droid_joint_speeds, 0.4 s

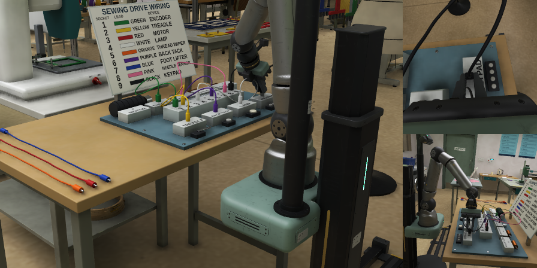R joints 7 7 -24 125 -44 39 92, 365 -310 74, 0 -56 -83, -100 0 -1, 15. Torso joints 343. Base. Camera -645 1133 539, 63 -70 -34, -74 -67 1

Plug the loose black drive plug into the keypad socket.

[0.00, 0.07, -0.01, 0.04, -0.05, -0.09, 0.08, 1.00, 0.000, 0.000, 0.000, 0.000]
